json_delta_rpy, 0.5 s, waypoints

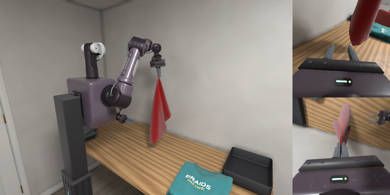R 556 -121 660, 21 0 -98, -42 90 -9, 3. L 488 129 213, 56 -76 -34, -80 -60 0, 44. Base. Camera -413 -844 779, 73 64 -24, 66 -75 0

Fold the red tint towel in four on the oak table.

{"right": {"position": {"x": -0.4, "y": -0.2, "z": 2.9}, "rotation": {"roll": -1.9, "pitch": 0.0, "yaw": 9.1}, "grip": 0.00}, "left": {"position": {"x": 5.8, "y": -4.9, "z": -7.2}, "rotation": {"roll": -0.4, "pitch": -0.2, "yaw": -3.2}}, "base": {"forward": 0.0, "left": -0.1, "turn_left": 0.0}}
